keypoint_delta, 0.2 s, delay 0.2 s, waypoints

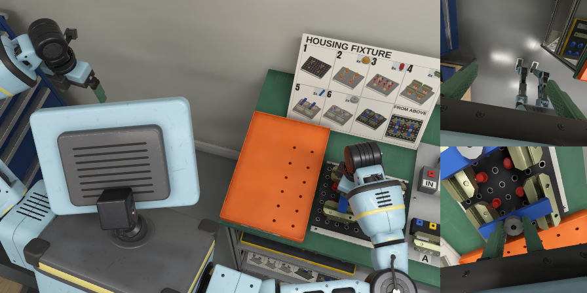R 263 1185 452, 0 100 0, -50 0 -87, 28. L -438 932 644, 0 100 0, 94 0 -35, 110. Base. Camera 1294, -7 89 45, 100 8 0

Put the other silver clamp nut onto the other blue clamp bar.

R500500500497501461505501537 L500500500500501500500501500 B499500500
